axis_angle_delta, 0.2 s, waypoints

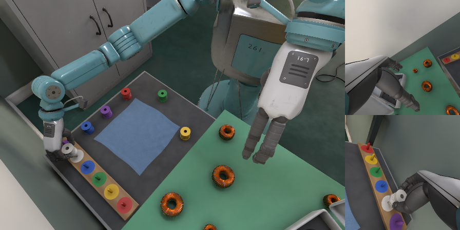R 657 -525 688, 0 0 -100, 98 17 0, 30, tips 16 21 124, 22 66 126, 4 66 125. L 567 -25 1040, 0 0 -100, -100 0 0, 96, tips 15 12 123, 21 -106 124, 4 -106 125. Base. Camera 775 -92 1358, -47 -20 -86, -35 93 -2

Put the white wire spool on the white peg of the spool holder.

right position: 0.0 0.0 -0.7; rotation: -0.43 -0.44 0.79 0.1; gripper: 1.5; thumb: 0.1 1.4 -0.3; index: -0.1 -1.0 -0.3; middle: 0.0 -0.5 -0.1
left position: 0.0 0.0 0.0
base: 0.0 0.0 0.0
